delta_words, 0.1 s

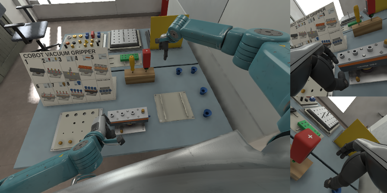R 102 470 616, -2 100 0, -14 0 99, 74, tips 15 2 124, 24 91 126, 7 91 125. L -145 547 206, 24 94 23, 47 9 -88, 15, tips 17 -26 106, 17 -68 108, 7 -43 74. Base. Head -17 56. Camera 673, 0 83 56, 100 0 0

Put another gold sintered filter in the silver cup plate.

R right 0 open 1t500500500i500501500m500500500 L left 1 down 17 near 6 tipaway 3 ccw 7 tipright 6 open 1t500500500i500500500m500500500 E501500
